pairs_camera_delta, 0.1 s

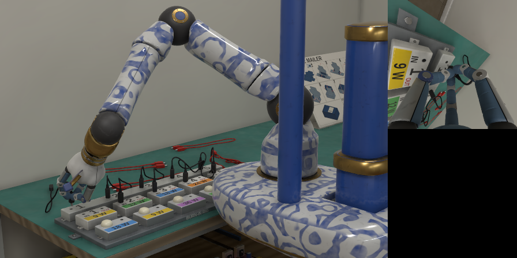R -300 164 1523, -43 66 62, -53 -74 42, 1, tips 0 -3 142, 11 3 146, -11 3 146. Base. Camera 599, -2 -97 -24

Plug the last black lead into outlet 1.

position x=-2 y=+8 z=+3 rotation rx=-1.0 ry=-0.2 rz=+0.3 grip=+13 thumb thumb_x=+0 thumb_y=+10 thumb_z=-6 index index_x=-28 index_y=-11 index_z=-20 middle middle_x=+29 middle_y=-11 middle_z=-21 | base forward=+0 left=+0 turn_left=+0.0
